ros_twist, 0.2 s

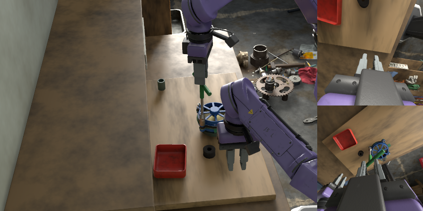R 490 -25 245, 0 0 -100, -26 -97 0, 24. L 416 200 131, 0 0 -100, -100 -5 0, 21. Base. Camera 538 1027 982, 6 -78 -62, -100 -1 -7

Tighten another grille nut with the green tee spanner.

right_twist: {linear: {x: 0.000, y: 0.001, z: -0.002}, angular: {x: 0.00, y: 0.00, z: 2.08}}
right_gripper: {position: 0.024}
left_twist: {linear: {x: 0.000, y: 0.000, z: 0.000}, angular: {x: 0.00, y: 0.00, z: 0.00}}
left_gripper: {position: 0.021}
cmd_vel: {linear: {x: 0.000, y: 0.000}, angular: {z: 0.00}}
